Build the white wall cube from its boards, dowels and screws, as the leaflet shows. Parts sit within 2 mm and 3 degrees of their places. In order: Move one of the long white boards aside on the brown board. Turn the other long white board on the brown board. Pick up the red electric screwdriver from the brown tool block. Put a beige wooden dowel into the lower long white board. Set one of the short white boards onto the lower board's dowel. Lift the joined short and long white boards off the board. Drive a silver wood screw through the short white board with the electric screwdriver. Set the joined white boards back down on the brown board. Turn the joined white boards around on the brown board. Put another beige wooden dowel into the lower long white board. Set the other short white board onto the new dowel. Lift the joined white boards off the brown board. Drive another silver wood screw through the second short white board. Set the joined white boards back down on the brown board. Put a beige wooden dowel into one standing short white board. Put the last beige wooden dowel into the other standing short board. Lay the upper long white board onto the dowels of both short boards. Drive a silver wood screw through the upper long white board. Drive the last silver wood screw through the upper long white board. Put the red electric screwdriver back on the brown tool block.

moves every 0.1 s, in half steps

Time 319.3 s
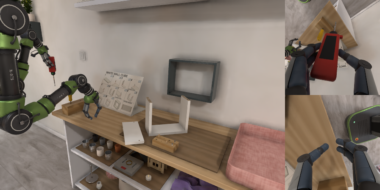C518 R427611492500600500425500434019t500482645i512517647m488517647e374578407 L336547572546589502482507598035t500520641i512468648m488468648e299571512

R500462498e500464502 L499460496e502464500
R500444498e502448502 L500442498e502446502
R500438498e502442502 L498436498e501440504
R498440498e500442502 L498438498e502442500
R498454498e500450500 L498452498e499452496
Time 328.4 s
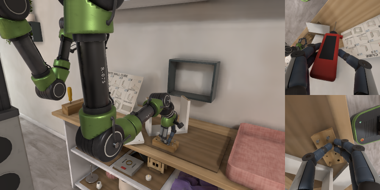C518 R533619439500600500425501434002t500491646i512512646m488509648e473565354 L429534510546588503480507598035t500519641i512467648m488468648e393558450

Rt500505497i500495499m500495497
Rt500509495i500492497m500492495
Rt500509495i500493497m500491496
Ri500494498m500490496
Rt500507497i500497499
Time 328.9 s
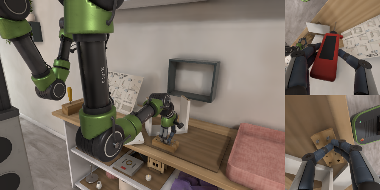C518 R533619439500600500425501434000t500494644i512504644m488509647e473565354 L429534510546588503480507598035t500519641i512467648m488468648e393558450

hold
hold
hold
hold
R500494498
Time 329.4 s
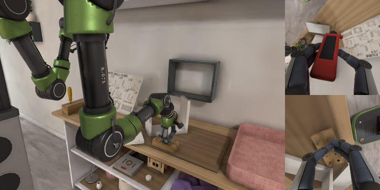C518 R533619439500600500425501434000t500494644i512504644m488509647e473565354 L429534510546588503480507598035t500519641i512467648m488468648e393558450

R498490498
R498482498
R498478498
R500468498
R500462498
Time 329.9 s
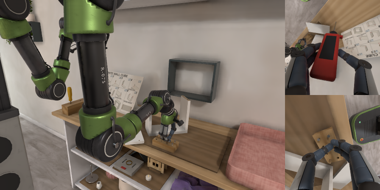C518 R533615439501600500425501434000t500494644i512504644m488509647e473565354 L429534510546588503480507598035t500519641i512467648m488468648e393558450

R500462498
R500466500t500506498m500489495
R498476498
hold
R498494498
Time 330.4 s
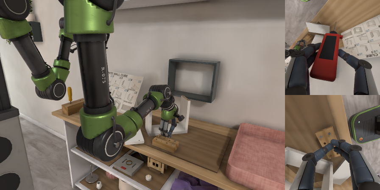C518 R533610439501600500425501434000t500493644i512504644m488509647e473565355 L429534510546588503480507598035t500519641i512467648m488468648e393558450

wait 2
Ri500504500m500489495
hold
Ri500504500
Ri500505501
Ri500506501
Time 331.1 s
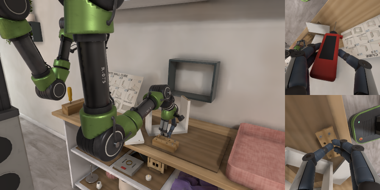C518 R533610439501600500425501434000t500494644i512508644m488509647e473565355 L429534510546588503480507598035t500519641i512467648m488468648e393558450

Ri500506501
Ri500506501
hold
hold
R507488505
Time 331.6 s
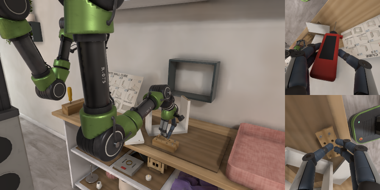C518 R533610439501600500425501434002t500494644i512516645m488509647e473565355 L429534510546588503480507598035t500519641i512467648m488468648e393558450

R518474515500502500500
R532450534500506500500
R546430549500510500500
R558414561500516500500
R563404566500520500500
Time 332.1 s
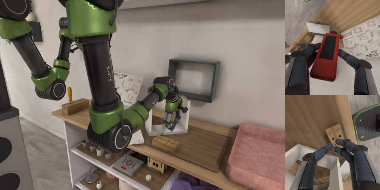C518 R540601446500600500422500437002t500494644i512516646m488509647e480565364 L429534510546588503480507598035t500519641i512467648m488468648e393558450

R567400569500526500500
R565398569500530500500
R567396569500536500500
R567396571500540500500
R565400571500544500500
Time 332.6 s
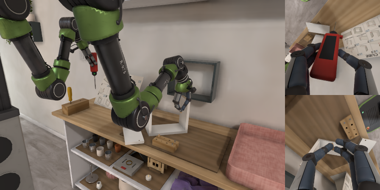C518 R553581460500600500411500455002t500494644i512516646m488509647e493558385 L429534510546588503480507598035t500519641i512467648m488468648e393558450

R563406566500546500500
R553430556500542500500
R541456542500534498500
R526488525500522498500
R512506510
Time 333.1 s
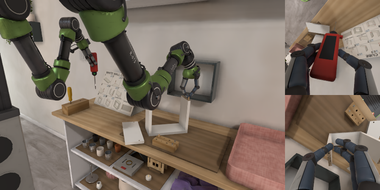C518 R564569471500600500402500480002t500494644i512516646m488509647e503547401 L429534510546588503480507598035t500519641i512467648m488468648e392558450

R504510503
R500508498
hold
hold
hold
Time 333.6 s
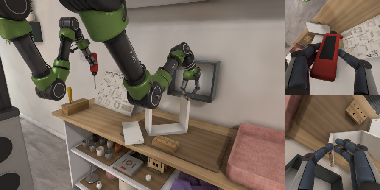C518 R564570472500600500402500482002t500494644i512516646m488509647e503547401 L429534510546588503480507598035t500519641i512467648m488468648e392558450

hold
R499498506
R499498516
R498496534
R499498549
R498496559
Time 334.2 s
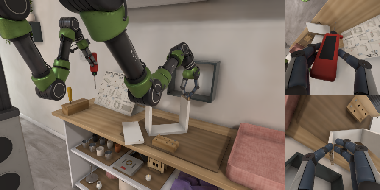C518 R564570476500600500402500482002t500494644i512516646m488509647e504545404 L429534510546588503480507598035t500519641i512467648m488468648e392558450

R497498560
R497496550
R499496538502500500500
R498498522
hold
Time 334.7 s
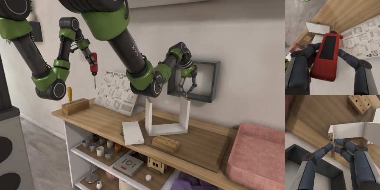C518 R564570486500600500402500482002t500494644i512516646m488509647e505539411 L429534510546588503480507598035t500519641i512467648m488468648e392558450

hold
hold
hold
R501498492
R502500488
R504502480
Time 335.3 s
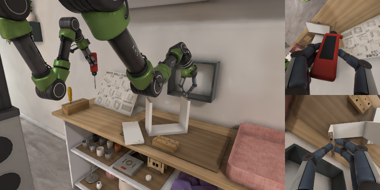C518 R564570486500600500402500482002t500494644i512516646m488509647e505539411 L429534510546588503480507598035t500519641i512467648m488468648e392558450

R504506478500502500500
R504506480
R502506488
hold
hold
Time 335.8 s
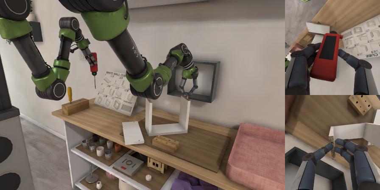C518 R565572484500600500402500483002t500494644i512516646m488509647e505541409 L429534510546588503480507598035t500519641i512467648m488468648e392558450

hold
hold
R499502496
R499504496500498502500
R499506496
R500506498
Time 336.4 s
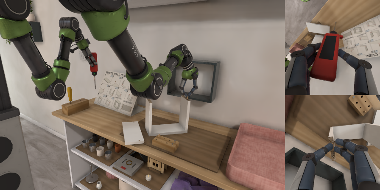C518 R565573483499600500402499482002t500494644i512516646m488509647e505541409 L429534510546588503480507598035t500519641i512467648m488468648e392558450

R500506498
hold
R498502498
hold
hold
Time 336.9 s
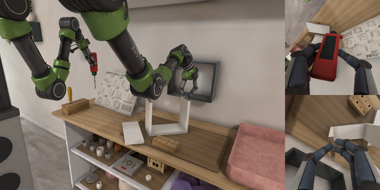C518 R565573484499600500402499482002t500494644i512516646m488509646e505541409 L429534510547588503480507598035t500519641i512467648m488468648e392558450

R500500498
R500496498
R500490498
R498486500
R497486506
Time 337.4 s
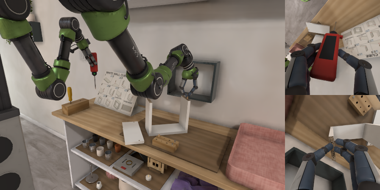C518 R565572484499600500402499482002t500494644i512516646m488509646e505540409 L429534510546588503480507598035t500519641i512467648m488468648e392558450

R496490509
R496496509500502498500
R499500506
hold
R500500498500500500500
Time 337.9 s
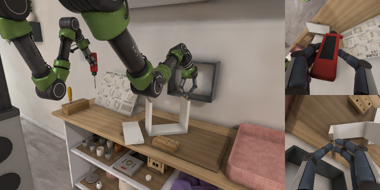C518 R565572486500600500402500483002t500494644i512516646m488509646e505539410 L429534510546588503480507598035t500519641i512467648m488468648e392558450

hold
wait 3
R498502498
R498504498
R498506498
R498506498
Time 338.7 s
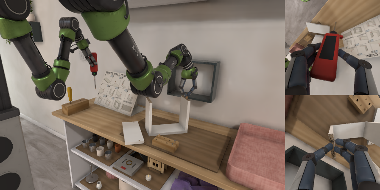C518 R565572486500600500402500482002t500494644i512516646m488509646e505539410 L429534510546588503480507598035t500519641i512467648m488468648e392558450

R498506498
R498506498
hold
hold
R498500498
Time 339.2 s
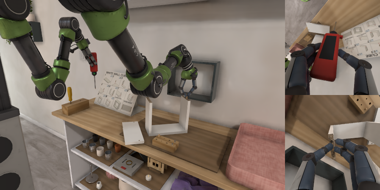C518 R564573486500600500402500482002t500494644i512516646m488509646e505539410 L429534510547588503480507598035t500519641i512467648m488468648e392558450

R499496496
R499492496
R501488494
R501486492
R502488488
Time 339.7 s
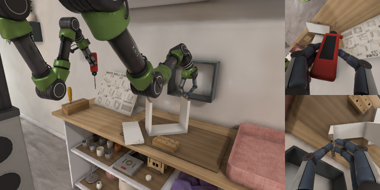C518 R565572485500600500402500482002t500493644i512516646m488509646e505539410 L429534510546588503480507598035t500519641i512467648m488468648e392558450

R502496488
hold
hold
hold
hold
R498502498
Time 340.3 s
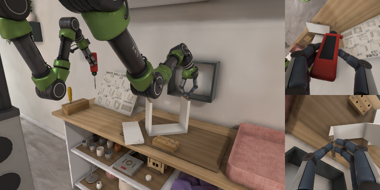C518 R565572484500600500402500482002t500493644i512516646m488509646e505540409 L429534510546588503480507598035t500519641i512467648m488468648e392558450

R498504498
R498506498
R498506498
R498506498
R499506496
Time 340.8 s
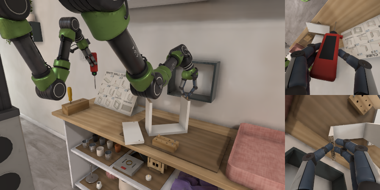C518 R565573484500600500402500482002t500493644i512516646m488509646e505540409 L429534510546588503480507598035t500519641i512467648m488468648e392558450

hold
hold
hold
Ri500506501
hold
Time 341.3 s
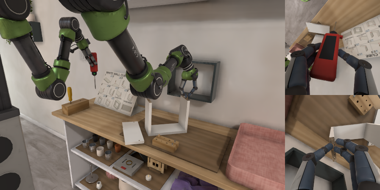C518 R565574484500600500402500482003t500493645i512518646m488509646e505541409 L429534510546588503480507598035t500519641i512467648m488468648e392558450

Ri500506500
Ri500505500
R498500498
R498504498
hold
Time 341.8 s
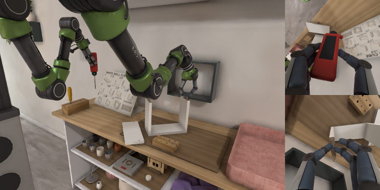C518 R565574484500600500402500482006t500493645i512524646m488508646e505541409 L429534510546588503480507598035t500519641i512467648m488468648e392558450

R498504498
hold
hold
Rt500503499m500495498
Rt500500501m500500501
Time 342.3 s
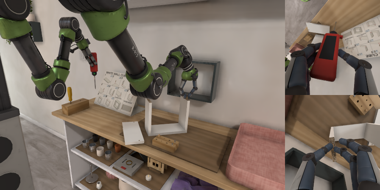C518 R565574484500600500402500482007t500493645i512524646m488509646e505541409 L429534510546588503480507598035t500519641i512467648m488468648e392558450

Rt500498500i500502500m500501500
Rt500497500i500503500m500503500
Rt500496499i500505500m500504499
Rt500491500m500508500
Rt500490500i500501500
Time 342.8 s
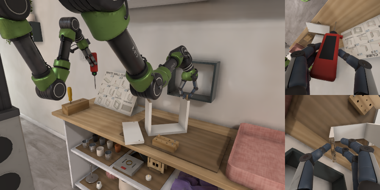C518 R565574484500600500402500482019t500485645i512529646m488515646e505541409 L429534510546588503480507598035t500519641i512467648m488468648e393558450

Ri500497500
Rt500497500i500495500
Ri500494500
Ri500493500
Ri500494500
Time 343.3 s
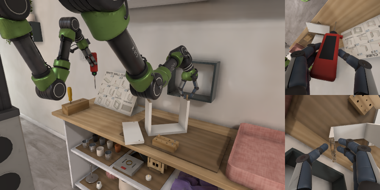C518 R565574484500600500402500482022t500480645i512522646m488518647e505541409 L429534510546588503480507598035t500519641i512467648m488468648e392558450

hold
hold
R500496498
R500490498
R498482498
R496472497
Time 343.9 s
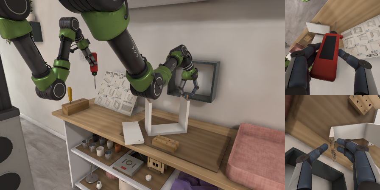C518 R565573484500600500402500482021t500480645i512519646m488518647e505540409 L429534510546588503480507598035t500519641i512467648m488468648e392558450

R490470498
R482474501
R476484500
R474492499
R480494500
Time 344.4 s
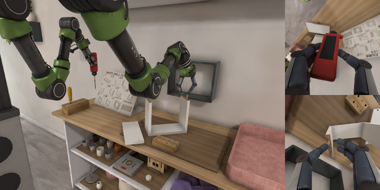C518 R561569485500600500402500482021t500480645i512519646m488518647e504541410 L429534510546588503480507598035t500519641i512467648m488468648e392558450

hold
hold
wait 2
R498502498
R496506497500500498500
R494514497
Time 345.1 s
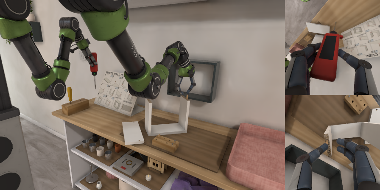C518 R560569485500600500402500482021t500480645i512519646m488518647e503541410 L429534510546588503480507598035t500519641i512467648m488468648e392558450

R494520497 Lt500468481i500535488
R496522497
R496528497t500500501
R496532497
R496538497t500499501
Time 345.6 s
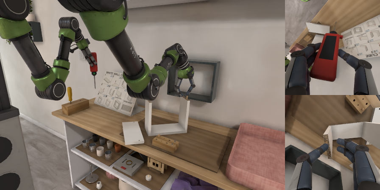C518 R560572485502600501402502483020t500482645i512519646m488518647e502542409 L429534510547588503480507598035t500519641i512467648m488468648e392558450

R496542497
R496546497t500498502
R496548497t500497502
R495550495t500496503
R495554495t500495503
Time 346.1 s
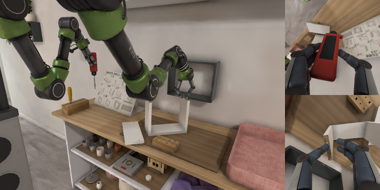C518 R560574485504600501402504483017t500484643i512519646m488518647e502542408 L429534510547588503480507598035t500519641i512467648m488468648e393558450

R495556495t500493504
R495556495497498508500t500492505
R493554495
R493554495t500490506
Rt500489506
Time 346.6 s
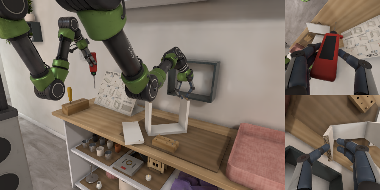C518 R560575485505600502402505482017t500485643i512519646m488518647e502543408 L428534509547588503480507598035t500519641i512467648m488468648e393558450

Rt500488506
Rt500487506
Rt500487506
Rt500486506
Rt500486506
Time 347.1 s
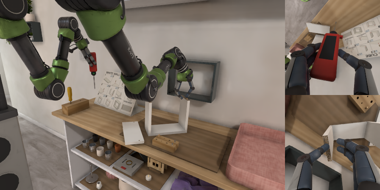C518 R560575485505600502402505482018t500483644i512519646m488518647e501543408 L428534509547588503480507598035t500519641i512467648m488468648e393558450

R497544495t500485506
R497532495
R499510496t500485505
R501484496
R503464496t500487504
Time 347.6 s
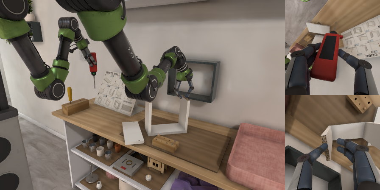C518 R559574485503600501402503482024t500478648i512519646m488518647e501543408 L428534510547588503480507598035t500519641i512467648m488468648e393558450

R503452496
R501450496t500504498
R495466493t500510496
R495482493t500510496
Rt500506497
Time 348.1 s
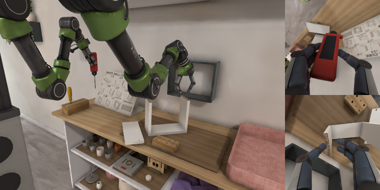C518 R559567485501600500402501482024t500477647i512519646m488518647e503541410 L429534510547588503480507598035t500519641i512467648m488468648e393558450

Rt500503499
hold
hold
hold
R490508490t500503499m500499500
